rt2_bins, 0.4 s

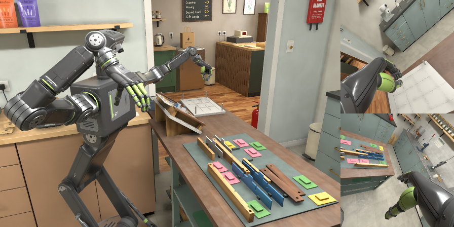R 359 -297 397, 0 0 -100, 100 0 0, 96, tips 15 -12 123, 21 106 124, 4 106 125, -13 107 122, -28 104 102. L 293 772 226, -1 0 -100, -80 -60 1, 4, tips 15 -37 124, 24 -56 125, 6 -56 125, -10 -40 66, -22 -39 60. Base. Camera 824 -1006 687, -39 85 -36, 91 41 -3

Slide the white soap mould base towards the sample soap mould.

0 128 128 128 128 128 128 0 128 128 128 128 128 128 128 128 128 128 128 128 128 128 128 119 136 53 128 128 132 245 128 128 128 128 128 128 128 128 128 128 128 128 128 128 128 128 128 128
